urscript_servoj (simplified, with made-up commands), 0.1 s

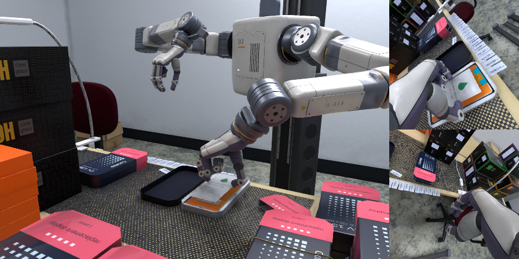R joints 93 33 -80 134 64 -100 92, 419 -56 891, 0 0 -100, 100 9 0, 24, tips 15 27 124, 24 66 125, 6 66 125, -10 40 66, -21 39 60. L joints 27 77 -36 103 103 -56 -45, 473 366 725, 0 0 -100, -55 84 0, 34, tips 15 -13 111, 15 -80 113, 6 -45 62, -10 -43 56, -22 -41 51. Torso joints 523. Base. Camera 827 926 1026, -44 -86 -26, -89 46 -1
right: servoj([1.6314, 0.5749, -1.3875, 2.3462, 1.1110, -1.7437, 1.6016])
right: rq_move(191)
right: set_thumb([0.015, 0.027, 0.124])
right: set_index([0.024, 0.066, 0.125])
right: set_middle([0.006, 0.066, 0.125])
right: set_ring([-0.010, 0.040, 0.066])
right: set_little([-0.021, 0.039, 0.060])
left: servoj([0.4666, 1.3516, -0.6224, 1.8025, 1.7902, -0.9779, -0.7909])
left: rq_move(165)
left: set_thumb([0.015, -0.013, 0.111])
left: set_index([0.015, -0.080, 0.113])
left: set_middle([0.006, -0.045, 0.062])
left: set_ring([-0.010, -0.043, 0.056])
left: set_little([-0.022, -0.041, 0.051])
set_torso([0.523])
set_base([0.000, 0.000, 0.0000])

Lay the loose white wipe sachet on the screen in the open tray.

right: servoj([1.6028, 0.4211, -1.4628, 2.2401, 1.0230, -1.6808, 1.5865])
right: rq_move(190)
right: set_thumb([0.015, 0.027, 0.125])
right: set_index([0.023, 0.066, 0.126])
right: set_ring([-0.010, 0.040, 0.067])
right: set_little([-0.021, 0.039, 0.059])
left: servoj([0.4540, 1.3456, -0.6282, 1.7965, 1.7852, -0.9612, -0.8011])
left: rq_move(173)
left: set_thumb([0.015, -0.014, 0.111])
left: set_index([0.015, -0.079, 0.113])
left: set_ring([-0.010, -0.044, 0.055])
left: set_little([-0.021, -0.041, 0.051])
